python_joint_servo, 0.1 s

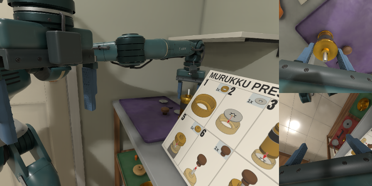R joints 113 12 -92 89 -67 94 -103, 416 14 230, 0 0 -100, 0 100 0, 110. L joints 95 8 89 63 85 92 -157, 466 569 124, 0 0 -100, -100 -7 0, 63. Torso joints 313. Camera 628 -105 330, -50 82 -28, 85 53 3
right.servo_j([1.981, 0.206, -1.598, 1.546, -1.170, 1.637, -1.794])
right.gripper.move(0.110)
left.servo_j([1.667, 0.138, 1.560, 1.108, 1.484, 1.611, -2.745])
left.gripper.move(0.063)
torso.move(0.313)

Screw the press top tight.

right.servo_j([1.982, 0.205, -1.598, 1.544, -1.170, 1.638, -1.794])
left.servo_j([1.669, 0.135, 1.566, 1.114, 1.481, 1.605, -2.935])
left.gripper.move(0.051)
